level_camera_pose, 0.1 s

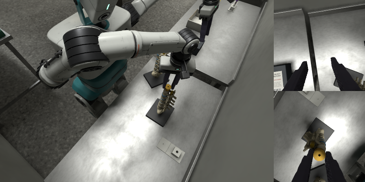R 162 558 364, 0 100 1, -99 0 13, 29. L 381 507 658, 20 97 -14, -58 0 -82, 56. Base. Camera 873, 2 86 51, 100 -2 0
R540640341500600501401500513029 L595627414520597486442500418056 B500500500

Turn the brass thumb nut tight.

R541640341500600500412500548000
